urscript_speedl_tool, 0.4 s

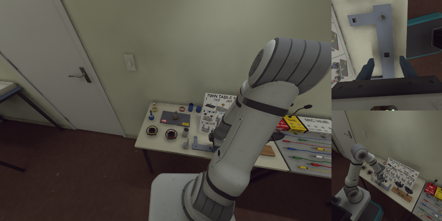R 299 676 340, 0 100 0, -16 0 -99, 60. Base. Camera 734, 0 72 69, 100 0 0

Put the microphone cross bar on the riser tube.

speedl(in_tool([0.003, 0.000, 0.082, 0.00, 0.00, 0.00]), a=5)
rq_move(116)
set_base([0.000, 0.000, 0.000])
